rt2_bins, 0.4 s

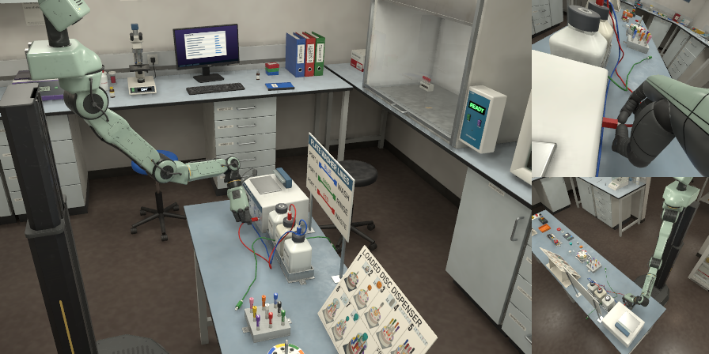R 653 70 45, 26 -9 -96, -27 -96 1, 0, tips 20 45 128, 25 65 131, 8 54 76, -13 51 68. Base. Camera 175 -1668 1208, 27 85 -46, 95 -30 1

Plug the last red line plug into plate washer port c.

0 139 128 128 128 128 128 255 129 133 125 129 123 125 128 128 128 128 128 128 128 128 128
